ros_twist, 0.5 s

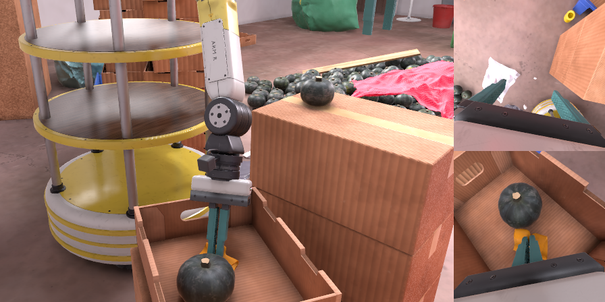R 651 -275 364, 22 -37 -91, -85 -53 1, 5. L 583 441 700, 0 0 -100, 0 -100 0, 110. Camera 1145 -771 898, -62 66 -41, 73 69 0

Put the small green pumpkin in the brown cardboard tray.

right_twist: {linear: {x: 0.003, y: 0.000, z: -0.003}, angular: {x: 0.00, y: 0.00, z: 0.00}}
right_gripper: {position: 0.045}
left_twist: {linear: {x: 0.000, y: 0.000, z: 0.000}, angular: {x: 0.00, y: 0.00, z: 0.00}}
left_gripper: {position: 0.110}
